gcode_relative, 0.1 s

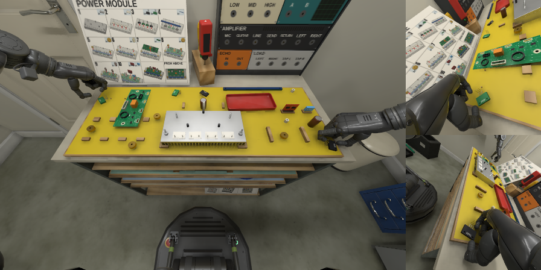R 406 -431 7, 1 0 -100, 30 95 0, 17, tips 17 24 106, 17 69 107, 6 43 74, -10 40 66, -22 39 59. L 614 431 36, 0 0 -100, -63 78 0, 18, tips 17 -24 106, 17 -71 108, 6 -44 74, -10 -40 66, -21 -39 60. Base. Head 0 45. Camera 178 0 412, 54 0 -84, 0 -100 0

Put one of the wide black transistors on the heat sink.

T1 G91 G1 X0.0 Y0.0 Z0.0 A0.0 B0.0 C0.0 S10.0
T2 G91 G1 X0.0 Y0.0 Z0.0 A0.0 B0.0 C0.0 S18.0
